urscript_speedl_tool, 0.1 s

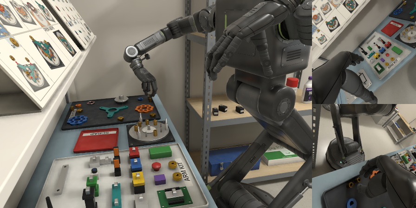R -51 408 1142, 0 100 0, 74 0 -68, 24, tips 14 28 124, 24 66 125, 6 66 125, -10 40 66, -21 39 59. L 172 132 490, 1 100 0, 100 -1 -3, 96, tips 15 12 123, 21 -106 124, 4 -106 125, -13 -107 122, -28 -104 102. Base. Camera 1185, -2 38 93, 100 4 0

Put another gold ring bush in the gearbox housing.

speedl(in_tool([0.007, 0.008, 0.056, 0.00, 0.00, 0.00]), a=5) # right
rq_move(193) # right
set_thumb([0.000, 0.000, 0.000]) # right
set_index([0.000, 0.000, 0.000]) # right
set_middle([0.000, 0.000, 0.000]) # right
set_ring([0.000, 0.000, 0.000]) # right
set_little([0.000, 0.000, 0.000]) # right
speedl(in_tool([0.000, 0.000, 0.000, 0.00, 0.00, 0.00]), a=5) # left
rq_move(0) # left
set_thumb([0.000, 0.000, 0.000]) # left
set_index([0.000, 0.000, 0.000]) # left
set_middle([0.000, 0.000, 0.000]) # left
set_ring([0.000, 0.000, 0.000]) # left
set_little([0.000, 0.000, 0.000]) # left
set_base([0.000, 0.000, 0.00])
